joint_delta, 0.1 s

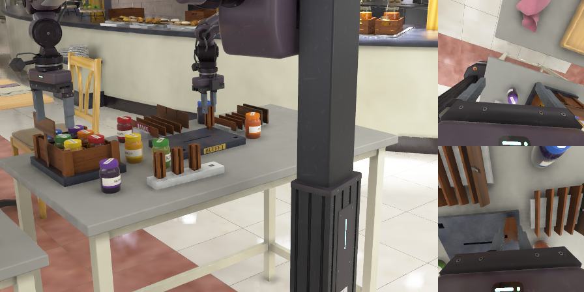R joints 87 38 -124 64 -55 13 -46, 556 -332 97, -1 1 -100, -22 -97 0, 25. L joints 122 80 -132 107 -79 2 -156, 401 423 244, 0 0 -100, 100 -2 0, 110. Torso joints 901. Base. Camera -779 1222 586, 61 -74 -29, -77 -63 -2

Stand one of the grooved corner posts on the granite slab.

R494497500495504499500490
